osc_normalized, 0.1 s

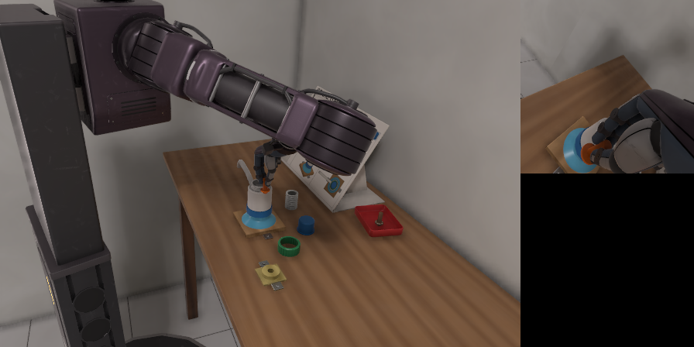R 311 -131 180, 0 -1 -100, 2 100 -1, 4, tips 13 31 105, 20 46 105, 6 48 106, -8 34 51, -18 34 47. Base. Camera -197 -795 637, 53 71 -47, 81 -58 3

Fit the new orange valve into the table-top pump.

[0.051, 0.092, -0.014, -0.004, -0.001, -0.027, 1.00, 0.000, -0.006, -0.001, 0.000, 0.000, 0.000, 0.000, 0.000, 0.000, 0.000, 0.000, 0.000, 0.000, 0.000, 0.000, 0.000, 0.000, 0.000]
